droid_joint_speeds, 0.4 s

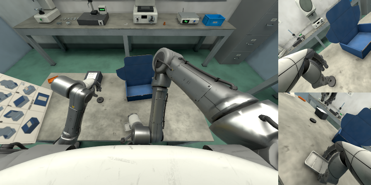R joints 87 0 -138 132 17 -90 159, 299 44 19, 0 0 -100, 96 29 0, 52, tips 13 16 134, 26 85 136, 6 85 135, -11 44 70. L joints 5 22 -11 144 14 -106 23, 465 276 169, 0 0 -100, -100 7 0, 26, tips 15 -30 134, 26 -72 135, 7 -72 136, -11 -44 71. Torso joints 790. Base. Head 0 56. Camera 125 2 676, 56 0 -83, 0 -100 0

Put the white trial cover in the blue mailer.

[-0.02, 0.05, 0.05, 0.05, 0.00, -0.05, -0.07, 0.65, 0.000, 0.000, 0.000, -0.002, -0.007, -0.002, 0.000, -0.009, -0.002, 0.000, 0.000, -0.010, 0.00, 0.00, 0.00, 0.00, 0.00, 0.00, 0.00, 0.75, 0.000, 0.000, 0.000, 0.000, 0.000, 0.000, 0.000, 0.000, 0.000, 0.000, 0.000, 0.000, 0.000, 0.000, 0.000, 0.000, 0.00, 0.00]
